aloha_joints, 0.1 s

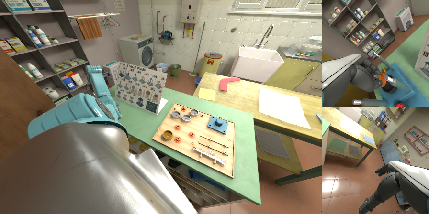R joints 94 102 -82 129 -110 69 -135, 371 -450 1142, 0 0 -100, 97 -24 0, 96, tips 15 -12 123, 21 106 124, 4 106 125. L joints 18 42 78 69 -24 -80 28, 105 831 988, 0 0 -100, 39 -92 0, 13, tips 15 -33 124, 24 -61 125, 7 -61 125. Torso joints 399. Base. Head 53 45. Camera 89 65 1459, 43 57 -70, 80 -60 0
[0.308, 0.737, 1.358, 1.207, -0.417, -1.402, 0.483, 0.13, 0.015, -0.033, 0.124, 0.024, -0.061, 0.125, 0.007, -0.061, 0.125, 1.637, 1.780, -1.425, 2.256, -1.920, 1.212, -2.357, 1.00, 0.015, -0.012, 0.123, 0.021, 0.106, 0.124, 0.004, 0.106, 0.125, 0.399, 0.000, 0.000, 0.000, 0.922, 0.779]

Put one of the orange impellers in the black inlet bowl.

[0.295, 0.710, 1.370, 1.158, -0.420, -1.328, 0.511, 0.00, 0.016, -0.047, 0.119, 0.023, -0.054, 0.122, 0.006, -0.054, 0.122, 1.637, 1.779, -1.425, 2.256, -1.920, 1.212, -2.357, 1.00, 0.015, -0.012, 0.123, 0.021, 0.106, 0.124, 0.004, 0.106, 0.125, 0.399, 0.000, 0.000, 0.000, 0.922, 0.779]
